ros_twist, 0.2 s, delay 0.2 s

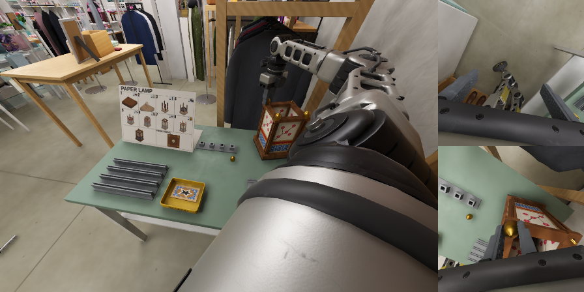R 317 -670 253, 0 0 -100, -28 -96 0, 24. L 240 400 331, 0 0 -100, 79 -62 0, 110. Base. Head -50 45. Camera 92 -62 574, 46 -54 -71, -77 -64 0

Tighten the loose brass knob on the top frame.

right_twist: {linear: {x: 0.000, y: 0.000, z: 0.000}, angular: {x: 0.00, y: 0.00, z: -2.09}}
right_gripper: {position: 0.000}
left_twist: {linear: {x: 0.000, y: 0.000, z: 0.000}, angular: {x: 0.00, y: 0.00, z: 0.00}}
left_gripper: {position: 0.110}
cmd_vel: {linear: {x: 0.000, y: 0.000}, angular: {z: 0.00}}
head: {pan: 0.00, tilt: 0.00}
